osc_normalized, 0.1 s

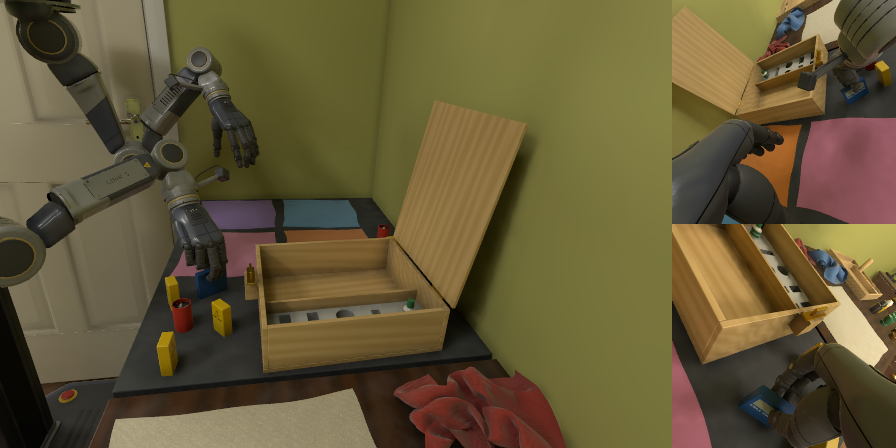R 405 -82 55, 0 0 -100, 55 -83 1, 9, tips 15 34 124, 24 58 125, 6 58 126, -10 40 62, -21 40 56. L 434 182 223, 0 0 -100, -57 82 0, 96, tips 15 12 123, 21 -106 124, 4 -106 125, -13 -107 122, -28 -104 102. Base. Camera 509 -787 469, 19 90 -40, 98 -18 5

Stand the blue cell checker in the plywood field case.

[0.000, 0.000, 0.000, 0.000, 0.000, 0.000, 1.00, 0.000, 0.000, 0.000, 0.000, 0.000, 0.000, 0.000, 0.000, 0.000, 0.000, 0.000, -0.007, -0.001, 0.000, -0.007, 0.000, 0.000, 0.000, 0.000, 0.000, 0.000, -1.00, 0.000, 0.000, 0.000, 0.000, 0.000, 0.000, 0.000, 0.000, 0.000, 0.000, 0.000, 0.000, 0.000, 0.000, 0.000, 0.000, 0.000, 0.000]
